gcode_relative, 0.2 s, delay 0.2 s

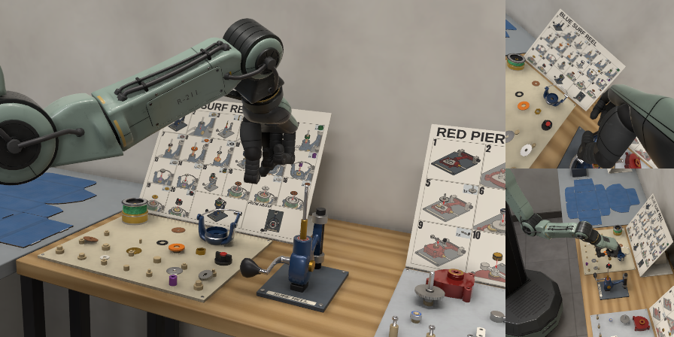R 641 225 179, 2 1 -100, 58 82 1, 16, tips 22 32 129, 23 81 131, 8 53 90, -13 49 79. Base. Camera 360 -660 440, 28 93 -25, 96 -28 5

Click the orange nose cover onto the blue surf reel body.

G91 G1 X-23.8 Y27.1 Z-28.6 A0.2 B0.1 C1.7 S16.0
